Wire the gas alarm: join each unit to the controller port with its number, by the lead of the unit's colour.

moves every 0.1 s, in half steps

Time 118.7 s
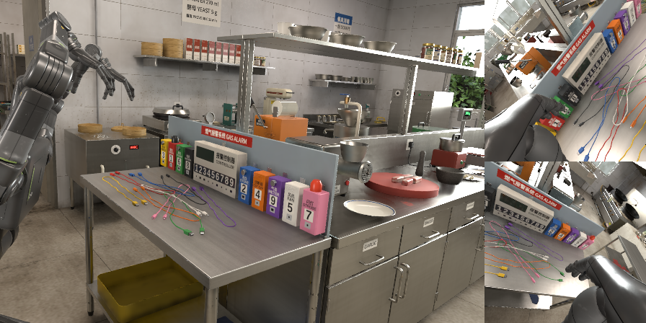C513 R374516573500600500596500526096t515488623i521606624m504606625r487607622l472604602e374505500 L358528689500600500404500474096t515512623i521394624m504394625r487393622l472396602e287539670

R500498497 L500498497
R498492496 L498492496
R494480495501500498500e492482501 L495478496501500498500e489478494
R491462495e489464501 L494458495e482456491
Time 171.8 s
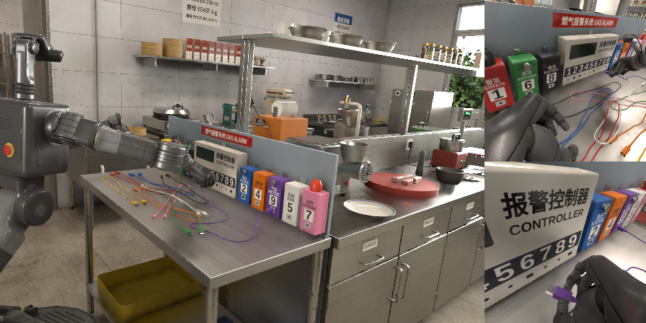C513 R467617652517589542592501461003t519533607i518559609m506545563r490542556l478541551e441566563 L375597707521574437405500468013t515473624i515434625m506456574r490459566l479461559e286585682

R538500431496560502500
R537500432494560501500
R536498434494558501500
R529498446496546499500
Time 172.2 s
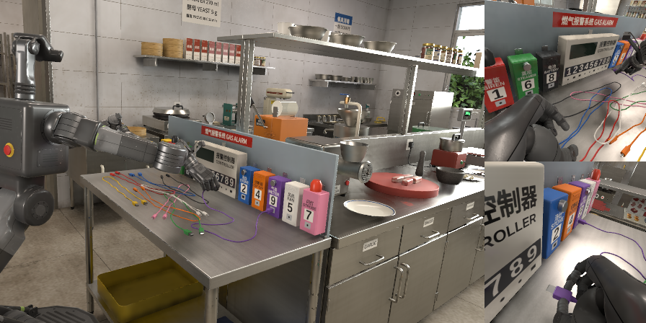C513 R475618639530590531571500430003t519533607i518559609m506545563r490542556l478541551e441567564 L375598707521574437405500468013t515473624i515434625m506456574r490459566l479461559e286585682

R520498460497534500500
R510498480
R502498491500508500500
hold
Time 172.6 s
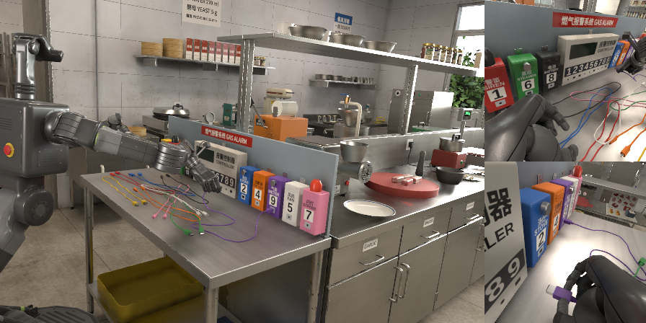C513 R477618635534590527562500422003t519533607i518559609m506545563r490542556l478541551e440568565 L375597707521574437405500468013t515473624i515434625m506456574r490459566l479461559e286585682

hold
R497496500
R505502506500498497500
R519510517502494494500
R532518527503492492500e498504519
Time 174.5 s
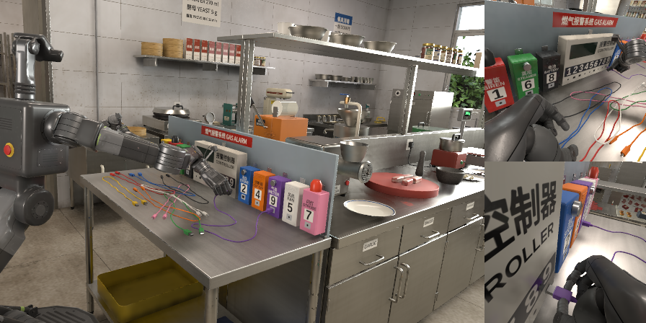C513 R489622644537588531566498425003t519533607i518559609m506545563r490542556l478541551e439570572 L375597707521574437405500468013t515473624i515434625m506456574r490459566l479461559e286585682

R505496506
hold
hold
hold
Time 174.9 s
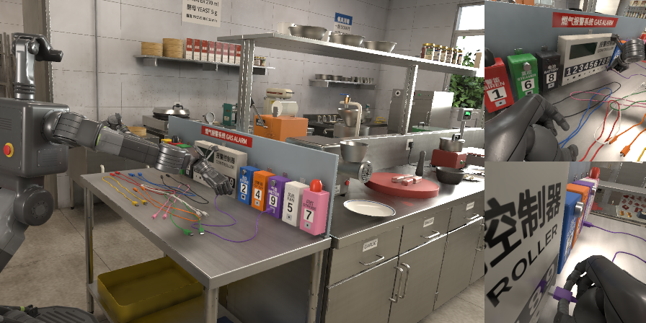C513 R489622644537588531566498425003t518533607i518559609m506545563r490542556l478541551e439570573 L375597707521574437405500468013t515473624i515434625m506456574r490459566l479461559e286585682

hold
hold
hold
hold
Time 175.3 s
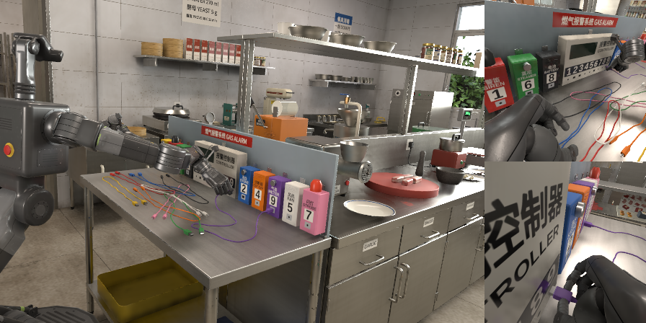C513 R490622645537588531566498425003t518533607i518559609m506545563r490542556l478541551e439570573 L375597707521574437405500468013t515473624i515434625m506456574r490459566l479461559e286585682

hold
hold
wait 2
R498496499
R498496499497500500500t503527481i506474480m500501499r500501499l500501500
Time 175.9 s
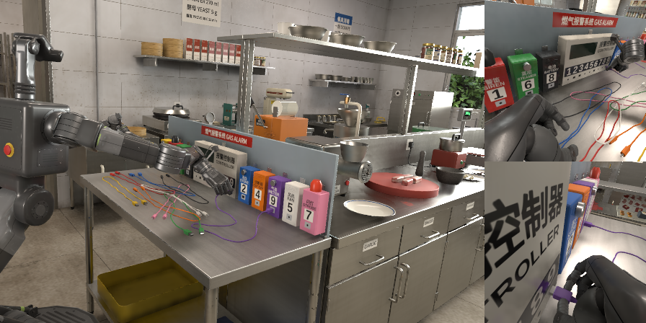C513 R490622645537588531566498425003t519533607i518559609m506545563r490542556l478541551e439570573 L375597707521574437405500468013t515473624i515434625m506456574r490459566l479461559e286585682

R500496500496500502500t503527480i506474479
hold
R502496501
R503496502498504499500
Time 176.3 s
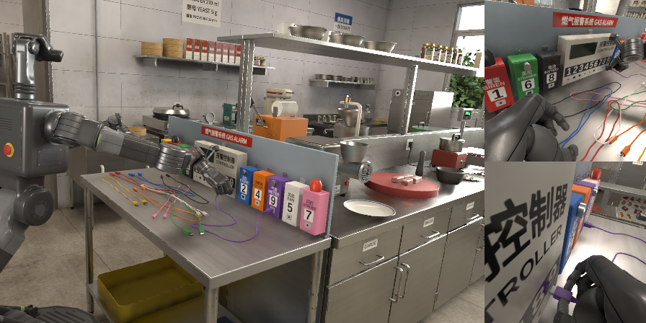C513 R490622645536588529566498425004t519534607i518560609m506545562r490543556l478542551e439570574 L375597707521574437405500468013t515473624i515434625m506456574r490459566l479461559e286585682

R507496508498508499500
R510496510500510500500
R510496513501510498500
R512496514501512498500
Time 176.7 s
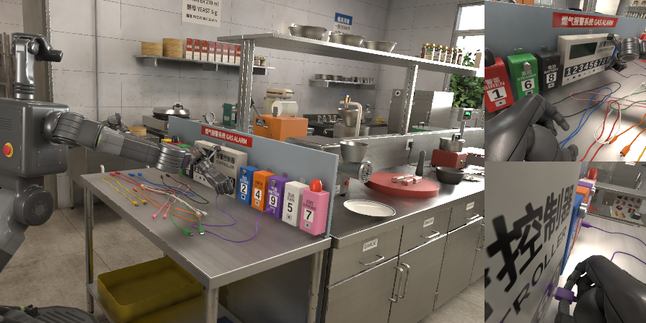C513 R491622645537589527563497422004t517534607i518560609m506545562r490543556l478542551e438571577 L375597707521574437405500468013t515473624i515434625m506456574r490459566l479461559e286585682

R512496514501512498500
R515494517503510500500
R512494514500508500500
R513492513501504498500
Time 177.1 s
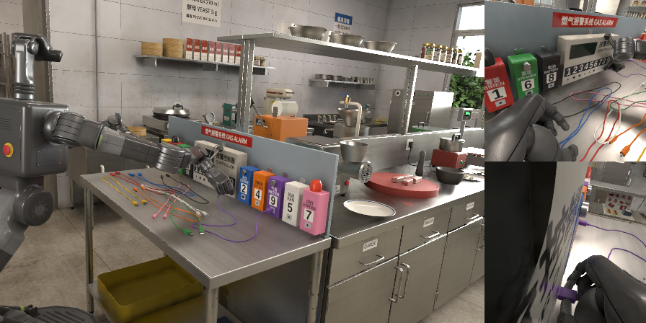C513 R492623647539589524556497417002t515535605i518560609m506545562r490543556l478542551e437572582 L375597707521574437405500468013t515473624i515434625m506456574r490459566l479461559e286585682

R510492510501498498500
R504492501501486498500
R498492493501478498500
R496492492501480498500
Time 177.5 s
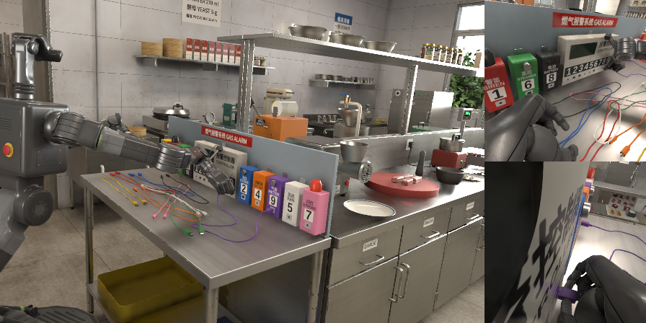C513 R492623647538588526561497421002t515535605i518560609m506545562r490543556l478542551e438571579 L375597707521574437405500468013t515473624i515434625m506456574r490459566l479461559e286585682

hold
hold
hold
R498494499t502514492i503484491
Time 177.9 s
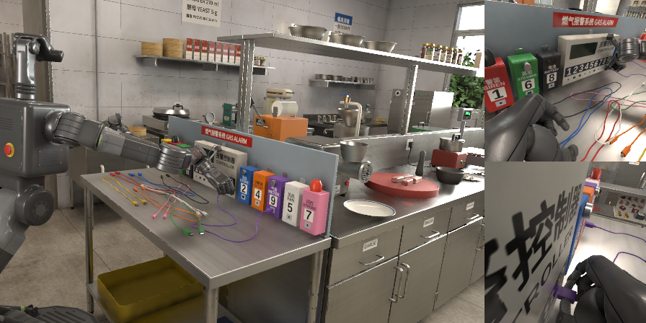C513 R492623647537588528564497423003t516535606i518560610m506545562r490543556l478542551e438571577 L375598708521574437405500468013t515473624i515434625m506456574r490459566l479461559e286585682

Rt499500500i500499500
R499496502t499499500i499501500
R500498503t500499500i498502500
Rt500498499i499502499
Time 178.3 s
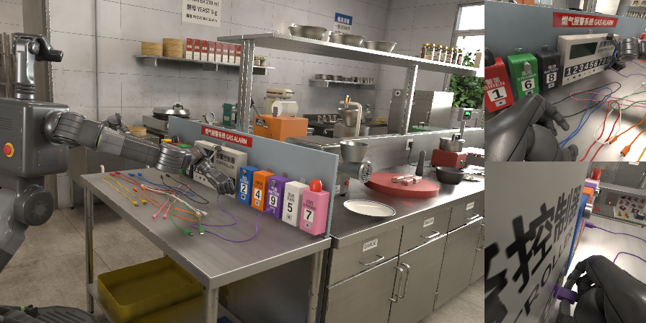C513 R492622647538588528564497423006t516533606i518562610m506545562r490543556l478542551e438571577 L375598707521574437405500468013t515473624i515434625m506456574r490459566l479461559e286585682

R498496499t500497499i499502499
R492480494t500493501i499506499m500499504r500500503l501498502
R484458488t501496500i500504499m500499506r500499503l500499503e508482486
R470438477t501498500i500502499m500500506r500498507l501498506e512474469
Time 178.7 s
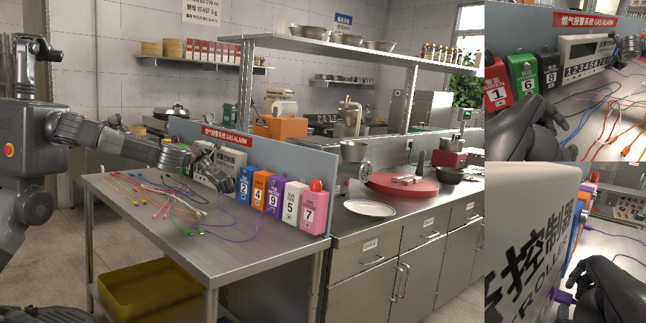C513 R491618646538588528564497424013t516527606i517567608m506544567r490542559l478541553e439570576 L375598707521574437405500468013t515473624i515434625m506456574r490459566l479461559e286585682

R454432467500496500500i500499499m500500506r500499504l500499504e514468455
R439440468500482500500m500499505r500500504l500500502
R429452478502464501500t501500500m500499504r500500502l500500502
R429472494502448501500m500500502r500500502
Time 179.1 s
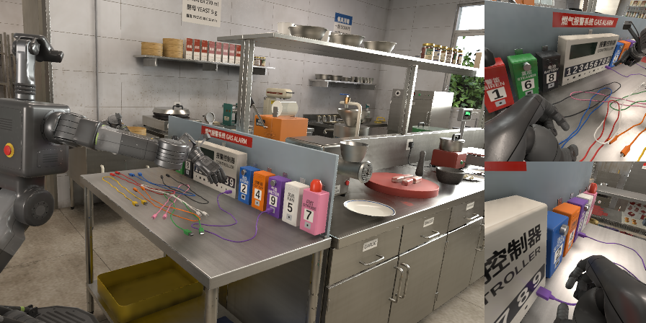C513 R479608641533588534575498434012t517527606i517566608m506544573r490541564l478540558e441564565 L375597707521574437405500468013t515473624i515434625m506456574r490459566l479461559e286585682

R435488506502440501500m500500501r500500502
R441500515502438501500m500500501l501500501
R445504519503438502500r500499501
R447504520503438502500r500499501l501500501
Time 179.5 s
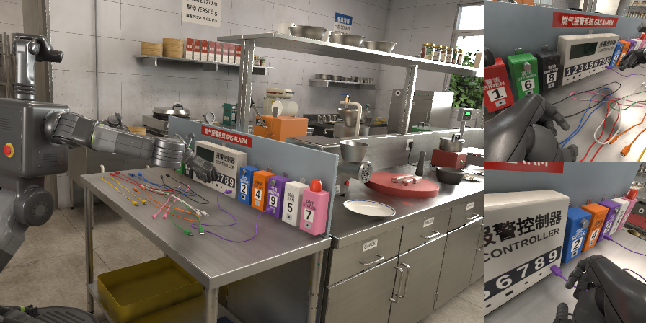C513 R468608644516588545595499469012t517527606i517566608m506543574r490540566l479539559e441561553 L375597707521574437405500468013t515473624i515434625m506456574r490459566l479461559e286585682

R448502518503438502500
R448502518503438500500
R450502519503442500500
R458502515502452501500
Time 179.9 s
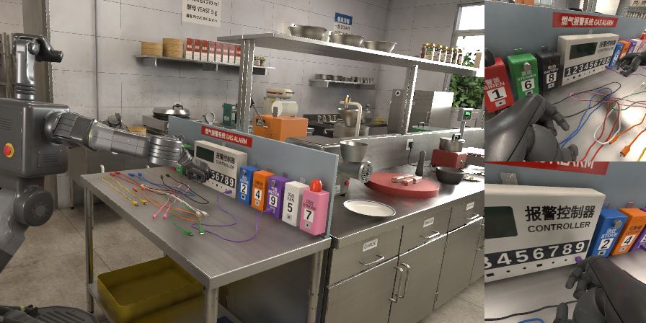C513 R459609648499587549600499503012t517527606i517566608m506543574r490540566l479539559e440558545 L375597707521574437405500468013t515473624i515434625m506456574r490459566l479461559e286585682

R471500511502466501500
R484500505502480501500
hold
hold
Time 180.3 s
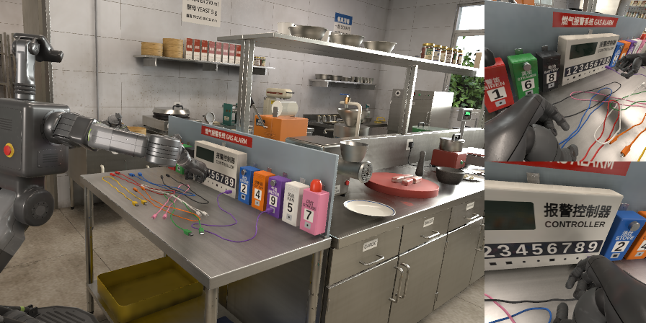C513 R455610649490587549598500519012t517527606i517566608m506543574r490540566l479539559e440557542 L375598707521574437405500468013t515473624i515434625m506456574r490459566l479461559e286585682

hold
B501503501
B505510502
B511521504
B517533507
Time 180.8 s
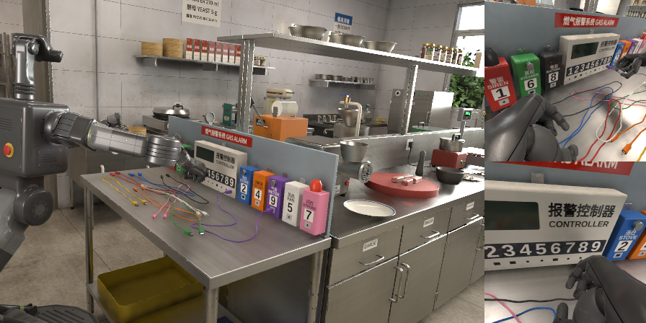C513 R454610651490587549598500520012t517527606i517566608m506543574r490540566l479539559e437557547 L373597709521575437405500468013t515473624i515434625m506456574r490459566l479461559e283585685

R492496507 B522543510
B526551511
B529557512
B530561513
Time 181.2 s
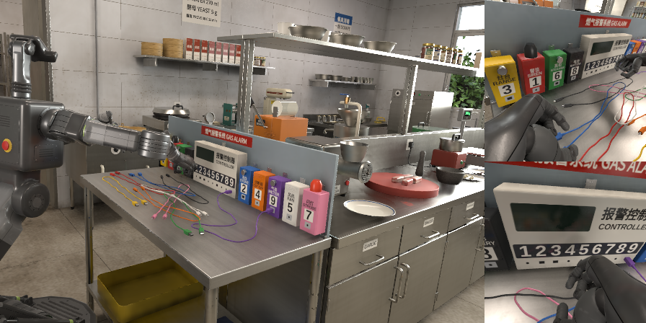C513 R436609676489587549597500523012t517527606i517566608m506543574r490540566l479539559e425557569 L354597731524574437407500464013t515473624i515434625m506456574r490459566l479461559e266585703

B530560513
B530559513
B528556512
B525550511
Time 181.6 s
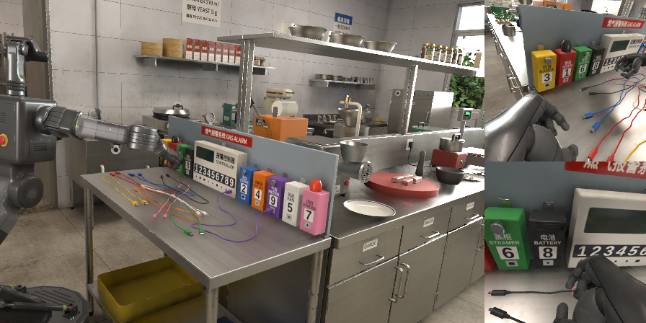C513 R416610702487587548596500526012t517527606i517566608m506543574r490540566l479539559e408557594 L332598755526574438408500461013t515473624i515434625m506456574r490459566l479461559e245585723

B521541509
B516531507
B510521504
B505510502
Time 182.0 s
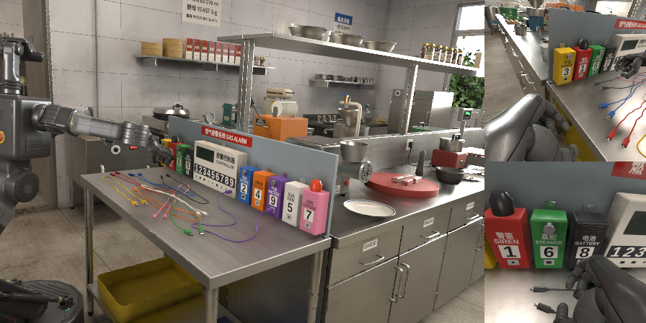C513 R404609717486587548596500528012t517527606i517566608m506543574r490540566l479539559e399557609 L318598768527574439409500459013t515473624i515434625m506456574r490459566l479461559e232585734

hold
hold
hold
hold
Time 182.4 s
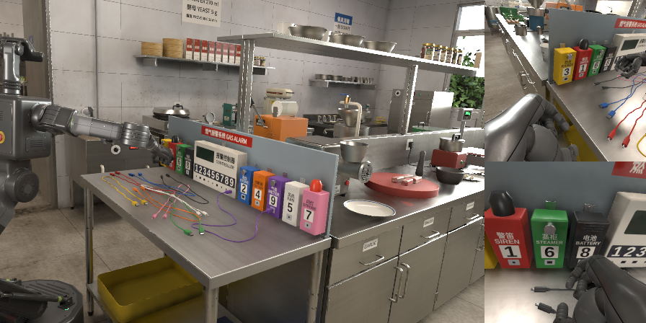C513 R404610717486587548596500528012t517527606i517566608m506543574r490540566l479539559e398557609 L318597767527574439409500459013t515473624i515434625m506456574r490459566l479461559e232585734

hold
hold
hold
hold
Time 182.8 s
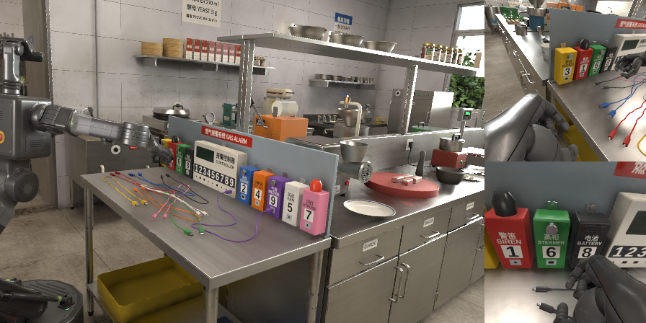C513 R404609718486587548596500528012t517527606i517566608m506543574r490540566l479539559e398557610 L318597768527574439409500459013t515473624i515434625m506456574r490459566l479461559e232585734

R497518508t500501500i500499500
R493542520t500504499i501496498m500500499r500500499
R490570533t500501500i500499500m500500501r500501500
R490580535t500505498i501495498m500500499r500500499l500500499
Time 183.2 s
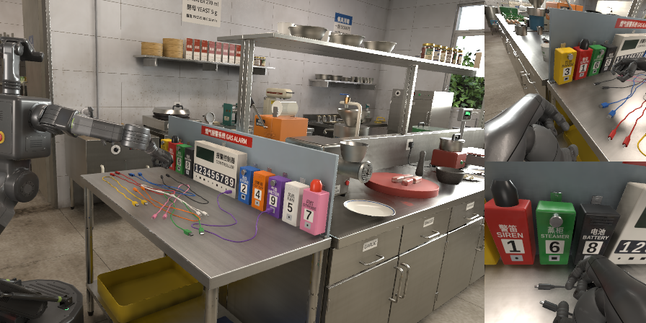C513 R403616721486587548596500529009t518530606i518564607m506543574r490540566l479539559e398561614 L318597768527574439409500459013t515473624i515434625m506456574r490459566l479461559e232585734

R492576530500502500500t500499501i500501501m500500501r500500501l500499500
R494562518
R495546509l500500501
R496534505
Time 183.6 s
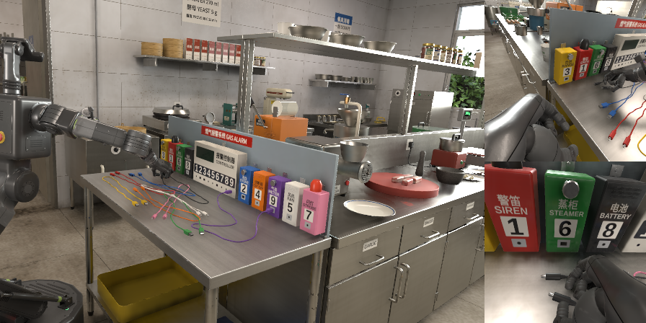C513 R402630725486587548596500528010t518529606i518565608m506543575r490540567l479539560e398568620 L318597768527574439409500459013t515473624i515434625m506456574r490459566l479461559e232585734

R496520502
hold
Rr500500499
R497502500500500500500i499500500
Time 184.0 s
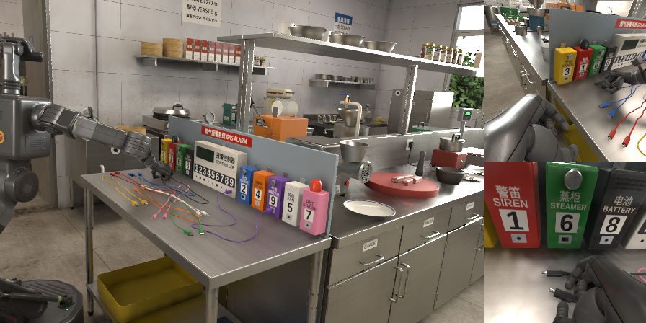C513 R402632726486587548596500528010t518529606i518565608m506543575r490540566l479539560e397569621 L318597768527574439409500459013t515473624i515434625m506456574r490459566l479461559e232585734

hold
hold
R497502498
Rt500505501i501496501
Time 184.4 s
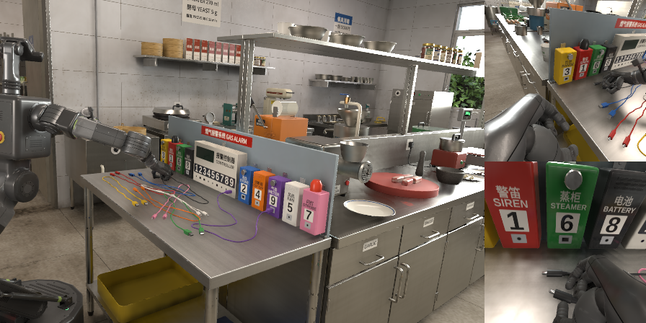C513 R402632726486586548596500528010t518529606i518565607m506543575r490540566l479539560e397569621 L318597768527574439409500459013t515473624i515434625m506456574r490459566l479461559e232585734

R496502499
R493504500i500495500
Rt499502500i500495500
R496504499i500495500
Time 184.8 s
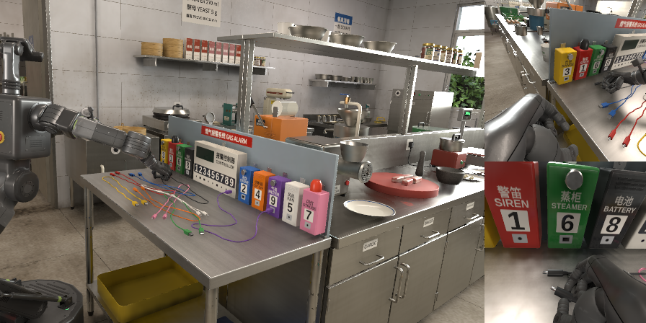C513 R402632726486586548596500528003t518534606i518560608m506543575r490540566l479539560e397569621 L318597768527574439409500459013t515473624i515434625m506456574r490459566l479461559e232585734

Rt500499499i501497499m500500499
Rt500509495i502490495m500500497r500500498l500500498
Rt501517491i503484490m500500497r500500497l501500497
R497492498t502519490i504483489m500500497r500500497
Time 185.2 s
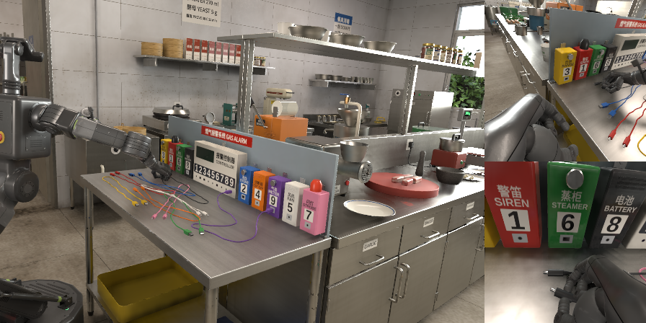C513 R402632726486586548596500528001t518535605i519557607m506543572r490540565l478539559e397569621 L318597768527574439409500459013t515473624i515434625m506456574r490459566l479461559e232585734

R497468498m500500497r500500497l501501497
R502442494500508500500i503483489m500500497r500500497
R506424489500520500500t502514493i503486492m500500497r500500497l500500498e506472495
R511430479497536500500t501509495i502490495m500500497r500500497l500500498
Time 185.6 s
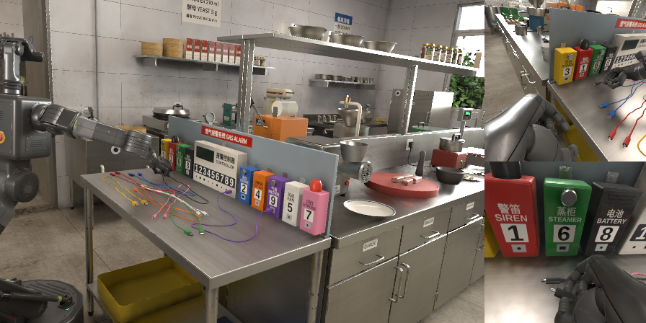C513 R402624725488587549597500523000t518536605i519557607m506543568r490540560l479540555e398566620 L318597768527574439409500459013t515473624i515434625m506456574r490459566l479461559e232585734

R518450473496548499500t500507496i501492496m500500497l500500498
R522472469494556501500t501509495i502490494m500500497r500501497l500501498
R525486471496558502500t501512494i502488493m500500497l500501498
R526492470496560502500t502514493i503487492m500501498
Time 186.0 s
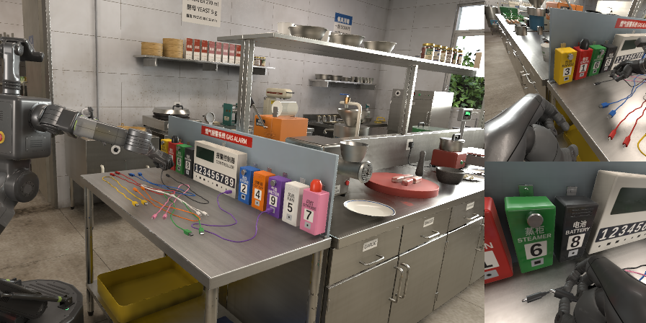C513 R407618721502588548600501494000t518535605i519557607m506543565r490541557l478541553e398566624 L318598768527574439409500459013t515473624i515434625m506456574r490459566l479461559e232585734

R526496470494560501500t502516491i500485490r499501499l500501499
R524498468494560501500t503514492i498488492m500501499l500501499
R523498470494560501500t504515491i502486491r500502499e494512541
R525498471494558501500t503515492i502486492e493510542
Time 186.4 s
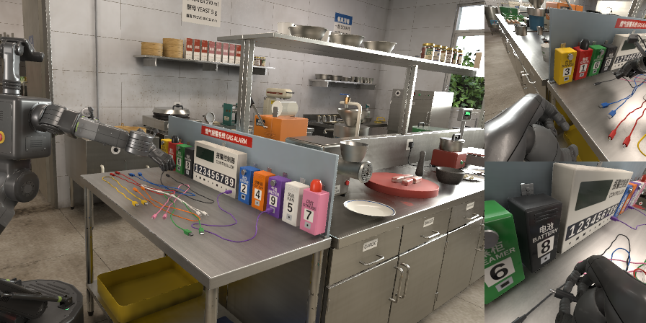C513 R413617714521589540587501452000t517535605i519556607m506545563r490542556l478542551e397569631 L318597768527574439409500459013t515473624i515434625m506456574r490459566l479461559e232585734

R525498471494558501500t502510495i501490495m500501499l500500499e491510541
R522500474494550501500t502508496i501493496e492512537
R517498481497540500500
R510498487498526499500
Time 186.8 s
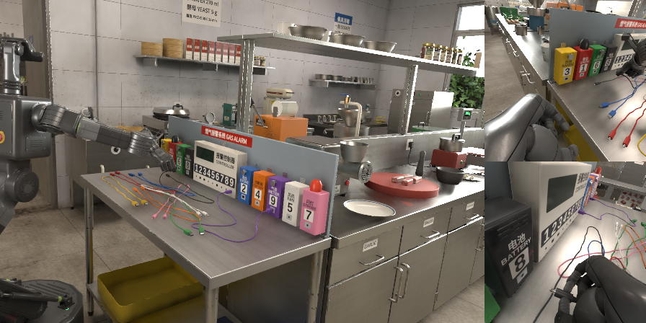C513 R418618709531591528567500426001t518535605i518557608m506546562r490543556l478542550e396571637 L318598768527574439409500459013t515473624i515434625m506456574r490459566l479461559e232585734

R503496492
hold
hold
hold
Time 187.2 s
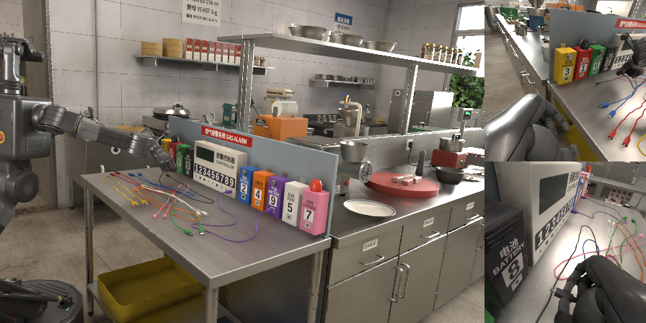C513 R419618708533590526562500422001t518535605i518557608m506546562r490543556l478542550e395571638 L318597768527574439409500459013t515473624i515434625m506456574r490459566l479461559e232585734

R515506514498500503500
R530516526495500506500
R542520537495498506500
R543518536496498505500t501510496i502490494m500499501l501500501
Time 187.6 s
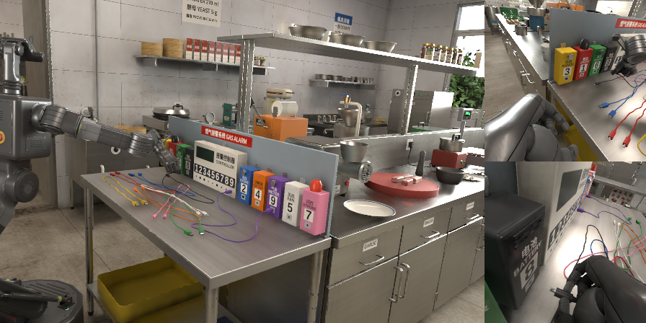C513 R425621713530592524563500422001t518535605i518557608m506546562r490543556l478542550e394572642 L318598768527574439409500459013t515473624i515434625m506456574r490459566l479461559e232585734

R537510531t501511495i503488493
R527502521t501513493i503486491
R514498511t502515492i504485490
Rt501511495i502489493m500501499
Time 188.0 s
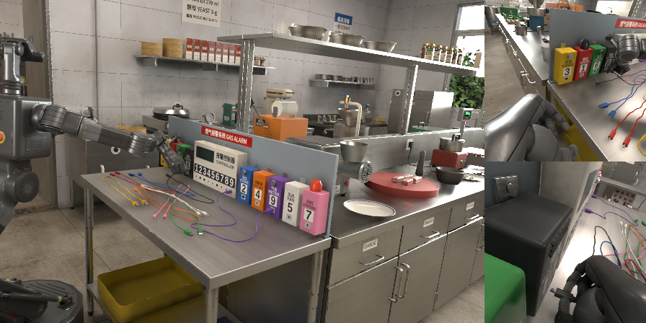C513 R430622717529593524563500422000t518535605i519557607m506545563r490543556l478542551e393573647 L318597768527574439409500459013t515473624i515434625m506456574r490459566l479461559e232585734

Rt501507497i502492496l500500499
hold
Ri502492495
Rm500499501l500500501
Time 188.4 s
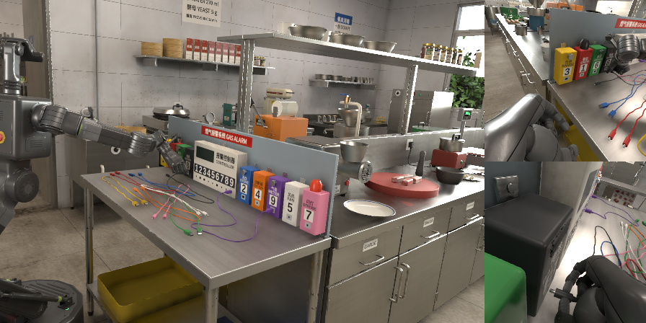C513 R430622717529593524563500422001t518535606i520557608m506546562r490543556l478542550e393573647 L318597768527574439409500459013t515473624i515434625m506456574r490459566l479461559e232585734

hold
R498496499500504500500
R500496500499510502500
R502496504500512503500
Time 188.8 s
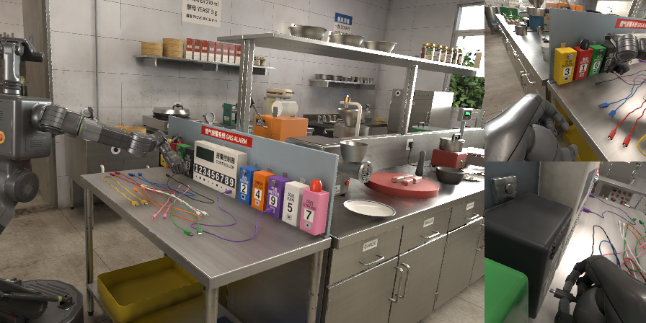C513 R430622717530593522560500420001t518535606i520557608m506545563r490543556l478542551e392573648 L318597768527574439409500459013t515473624i515434625m506456574r490459566l479461559e232585734

R504496505
R504496505
R505496504
R505496504500502497500
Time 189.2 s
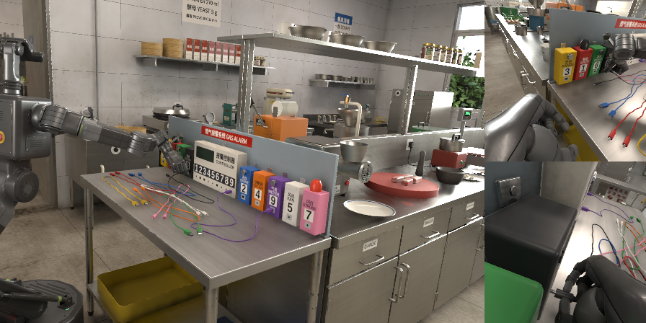C513 R431623718529593522558501419001t517535605i520557607m506545563r490543556l478542551e391573650 L318597768527574439409500459013t515473624i515434625m506456574r490459566l479461559e232585734

Rt502510496i501490494
Rt503512494i502488493
Rt503514493i502487492
Rt504516492i503485491
